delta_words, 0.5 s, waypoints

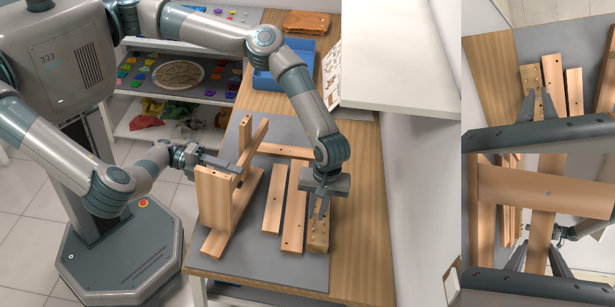R 15 868 769, 91 0 -41, 0 -100 0, 50. L 235 925 677, 0 100 0, -98 0 20, 17. Base. Camera 1818, -1 71 71, 100 1 0

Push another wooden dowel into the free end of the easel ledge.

R up 1 tipaway 0 close 10 L down 26 away 1 ccw 1 B500501500
